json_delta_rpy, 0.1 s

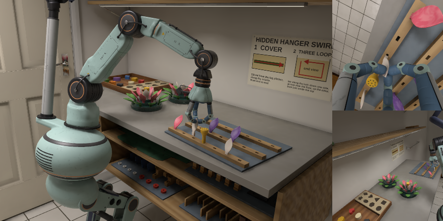R 73 -528 83, -13 4 -99, 95 -27 -14, 3, tips 0 -11 132, 7 5 132, -7 5 131. Base. Camera -883 -1067 499, 77 55 -32, 59 -81 2

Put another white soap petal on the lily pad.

{"arm": {"position": {"x": 0.0, "y": -0.1, "z": 6.2}, "grip": 0.00, "index": {"index_x": 0.5, "index_y": -1.5, "index_z": 0.4}, "middle": {"middle_x": -0.9, "middle_y": -1.4, "middle_z": 0.5}}}
